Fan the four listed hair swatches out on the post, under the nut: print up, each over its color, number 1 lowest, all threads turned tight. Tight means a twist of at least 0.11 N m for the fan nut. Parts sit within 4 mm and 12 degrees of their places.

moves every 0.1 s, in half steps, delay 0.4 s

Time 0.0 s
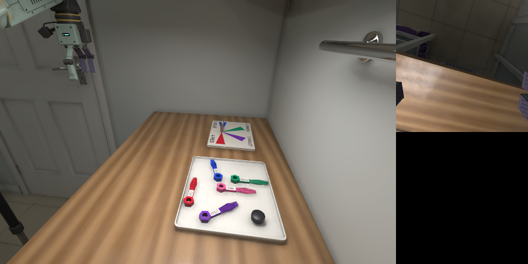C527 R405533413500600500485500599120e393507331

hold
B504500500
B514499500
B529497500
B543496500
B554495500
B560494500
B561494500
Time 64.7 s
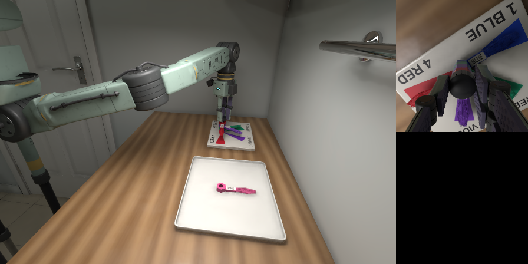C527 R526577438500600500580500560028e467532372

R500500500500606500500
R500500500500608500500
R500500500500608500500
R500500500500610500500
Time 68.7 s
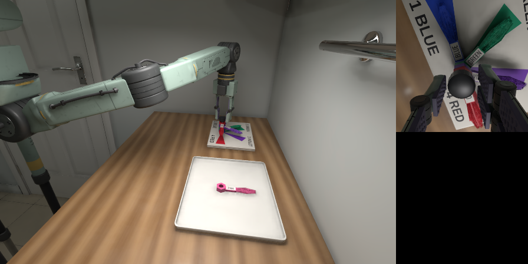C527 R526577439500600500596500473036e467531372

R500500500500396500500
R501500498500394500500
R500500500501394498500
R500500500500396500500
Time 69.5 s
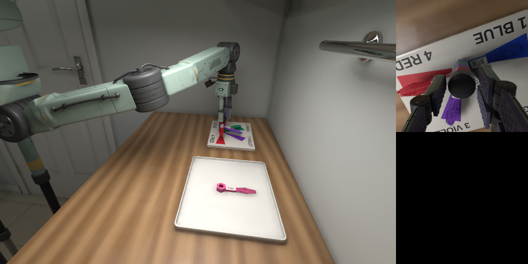C527 R526577438500600500529500596036e467533372

R500500500500458500486
R500500500500492500500
R500500500500520500500
R500500500500558500500
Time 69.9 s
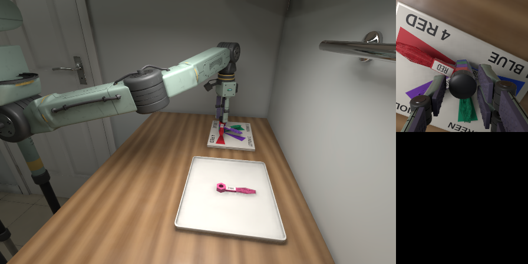C527 R526577438500600500463500593036e467534372

R500500500500592500500
R500500500500606500500
R500500500500606500500
R500500500500606500500
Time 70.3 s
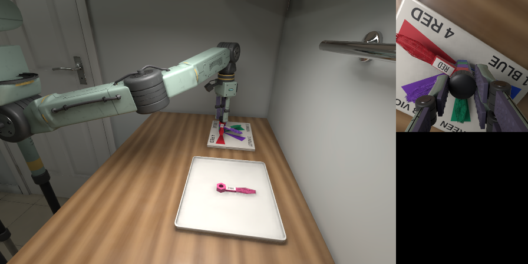C527 R526577438500600500476500597028e467534372

R500500500500608500500
R500500500500608500500
R500500500500606500500
R500500500500608500500
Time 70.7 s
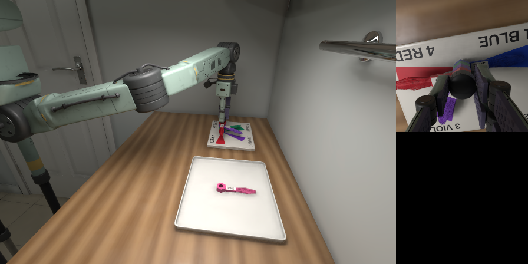C527 R526577438500600500551500586028e467533372

R500500500500608500500
R500500500500610500500
R500500500499606502500
R500500500499606502500
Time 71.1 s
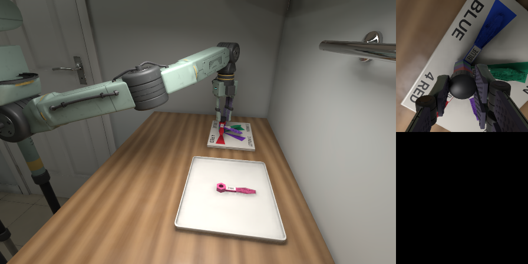C527 R526577438500600500597500525028e467531372

R500500500500610500500
R500500500500606500500
R500500500500608500500
R500500500500608500500
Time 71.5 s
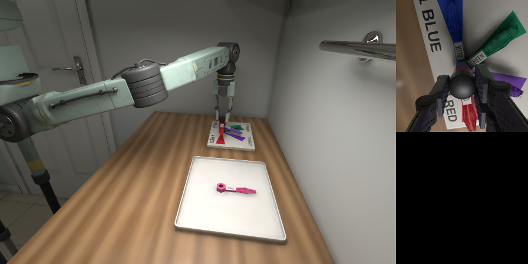C527 R526577439500600500586500448028e466530372

R500500500500608500500
R500500500500606500500
R500500500500608500500e500498500
R500500500500606500500
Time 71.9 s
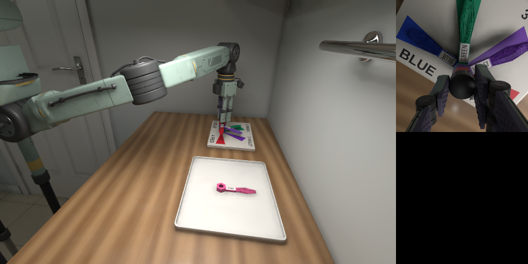C527 R526577439500600500523500403028e466528372

R500500500500606500500
R500500500500608500500
R500500500500608500500
R500500500500608500500
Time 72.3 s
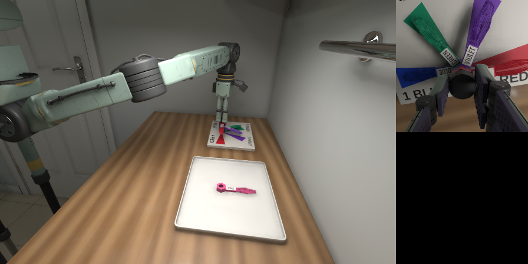C527 R526577439500600500448500414028e466527372

R500500500500600500500
R500500500500566500500
hold
hold
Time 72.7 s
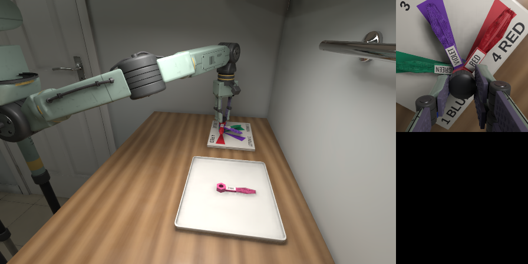C527 R526577439500600500403500476028e465525373

hold
R500500500500490500510
R500500500500472500508
R500500500500440500500
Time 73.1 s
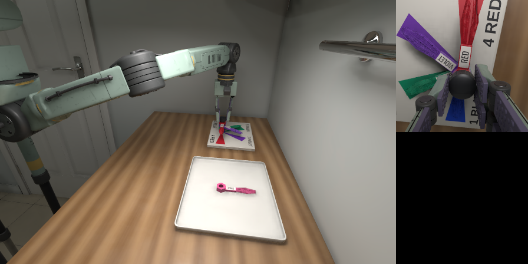C527 R526577438500600500400500505028e465524373

R500500500500412500500
R500500500500398500500
R500500500501394498500
R500500500500396500500
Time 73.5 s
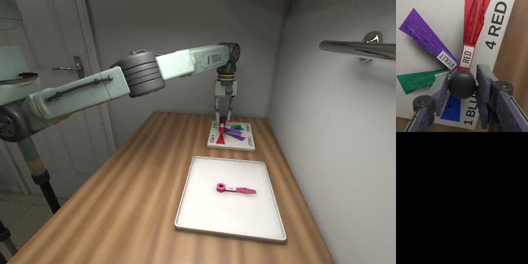C527 R526577439500600500402500483036e465525373

R500500500500394500500
R500500500500392500500
R500500500500396500500
R500500500500396500500
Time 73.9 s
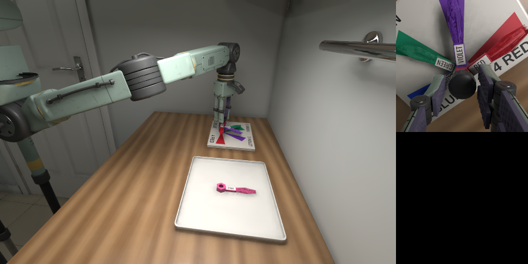C527 R526577438500600500440500420036e466527372

R499500502500396500500
R500500500500394500500
R500500500500394500500
R500500500500396500500
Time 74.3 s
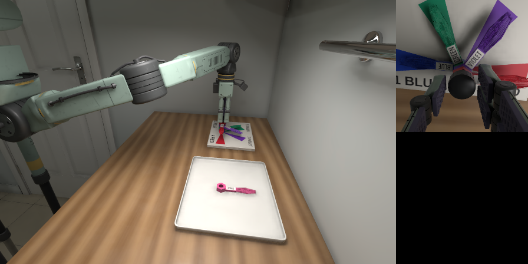C527 R526577439500600500513500401036e466529372

R500500500500394500500
R500500500500394500500
R500500500500394500500
R500500500500396500500
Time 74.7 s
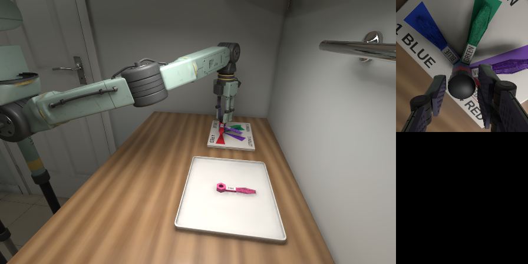C527 R526577439500600500579500439036e467530372

R498500499500398500500
R500500500500398500500
R500500500500394500500
R500500500500394500500
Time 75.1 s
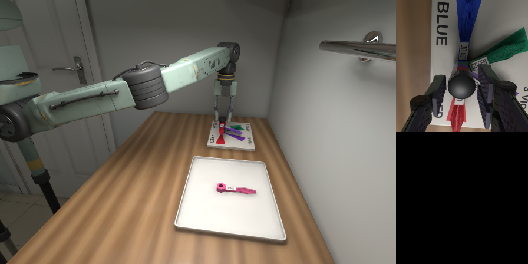C527 R526577439500600500599500512036e467532372

R500500500500396500500
R500500500500396500500
R500500500500394500500
R501500498500396500500
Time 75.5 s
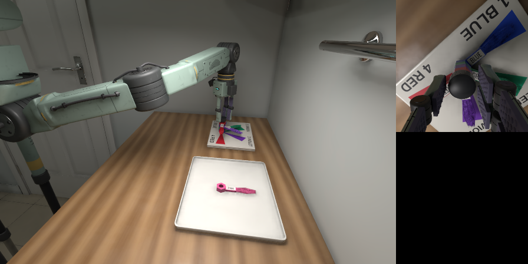C527 R526577438500600500563500578036e467533372

R501500498500402500500
R500500500500424500500
R499500502500460500486
R500500500500492500500
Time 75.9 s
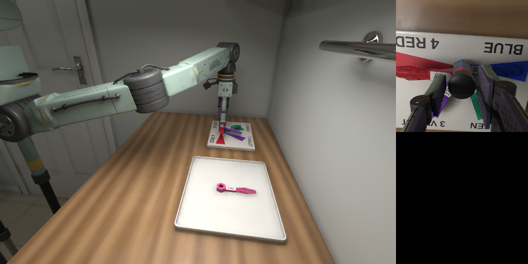C527 R526577438500600500492500600036e467534372

R500500500500520500500
R500500500500558500500
R500500500500590500500
R500500500500606500500
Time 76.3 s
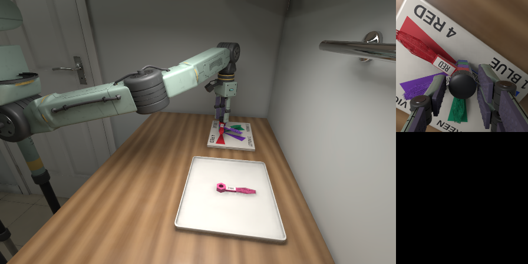C527 R526577438500600500458500591033e467534372

R500500500500608500500
R500500500500610500500
R500500500500608500500
R500500500500608500500
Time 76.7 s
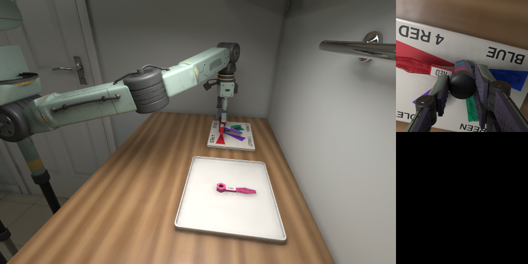C527 R526577438500600500512500599028e467533372

R500500500500606500500
R500500500499608502500
R500500500499606502500
R500500500500606500500
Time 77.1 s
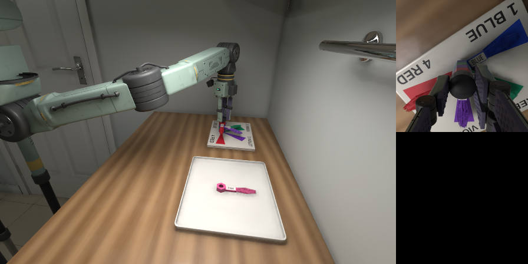C527 R526577438500600500579500561028e467532372

R500500500500606500500
R500500500500610500500
R500500500500608500500
R500500500500606500500e500500500
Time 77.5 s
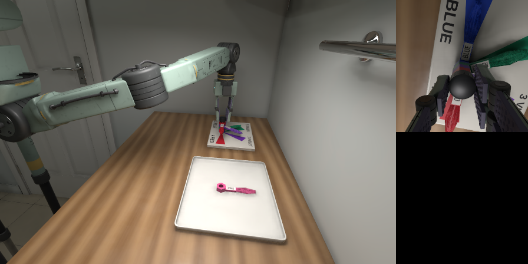C527 R526577439500600500599500488028e467531372

R500500500500604500500
R500500500500608500500
R500500500500608500500
R500500500500606500500
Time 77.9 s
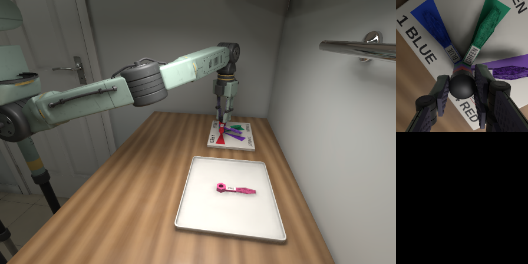C527 R526577439500600500561500421028e466530372

R500500500500606500500
R500500500502608501500
R500500500502608501500
R500500500500608500500
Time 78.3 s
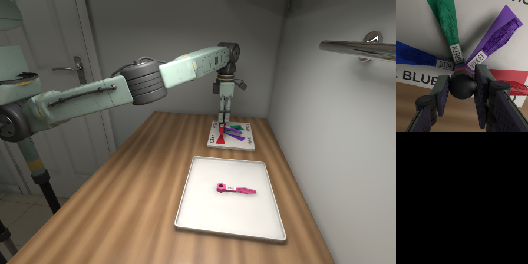C527 R526577439500600500488500401028e466528372

R500500500500604500500
R500500500500590500500
R500500500500572500500
R500500500500552500500
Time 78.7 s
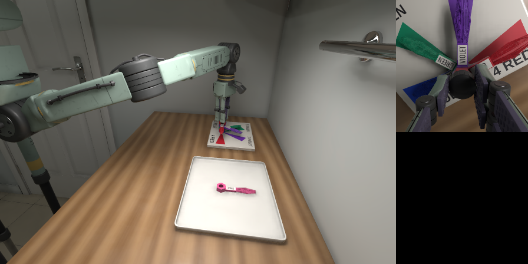C527 R526577438500600500421500439028e465526372

R500500500500534500500
R500500500500518500500
hold
hold
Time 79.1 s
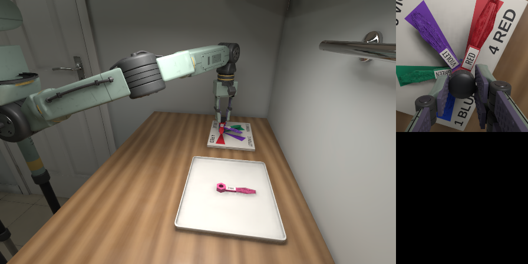C527 R526577438500600500401500488029e465525372

R500500500500502500511
hold
hold
hold
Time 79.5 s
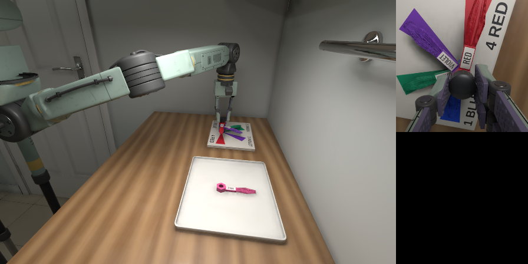C527 R526577438500600500400500495028e465525372

R500498500500500500520
R500488500
R500470500
R500446500
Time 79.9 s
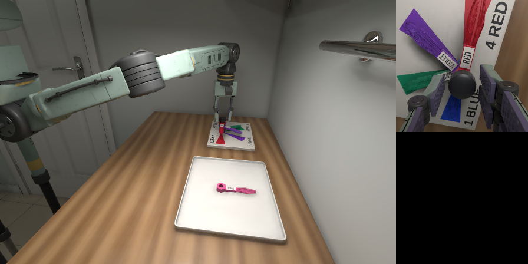C527 R526577438500600500400500496039e465525372

R500426500
R500424500
R499434502
R500462500
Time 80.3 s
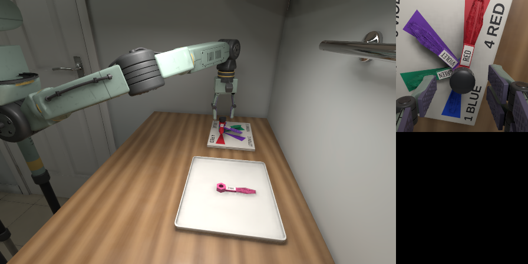C527 R526571438500600500400500496060e464522374

R500482500
hold
hold
hold
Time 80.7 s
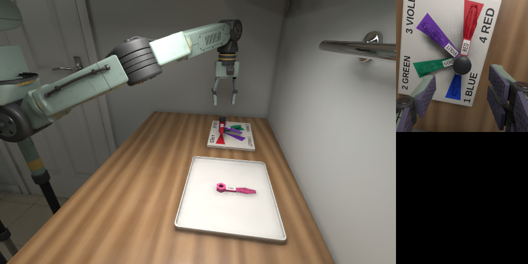C527 R526558439500600500400500496060e462517378

hold
hold
hold
hold
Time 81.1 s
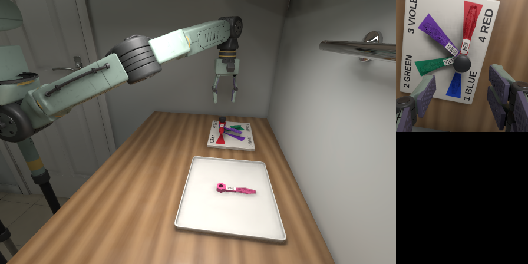C527 R526557438500600500400500496060e462517378

hold
hold
hold
hold
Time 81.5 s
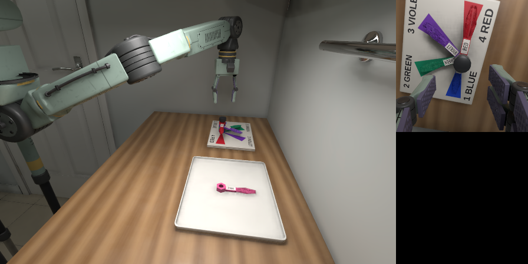C527 R526557438500600500400500496060e462517378

hold
hold
hold
hold
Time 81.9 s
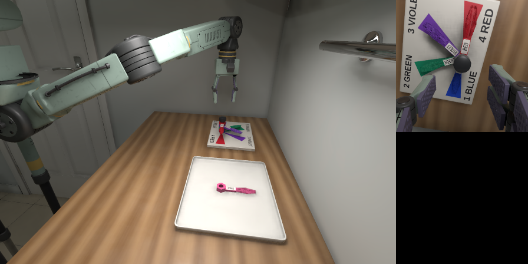C527 R526557438500600500400500496060e462517378

done
